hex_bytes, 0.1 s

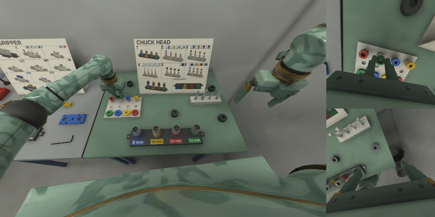R 341 326 244, 1 100 0, 99 -1 -16, 110. L -256 489 403, 0 100 0, 100 0 7, 25. Base. Camera 542, 0 84 55, 100 0 0

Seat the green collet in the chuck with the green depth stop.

80080080080080080000079A89D74E800800800D84800800800
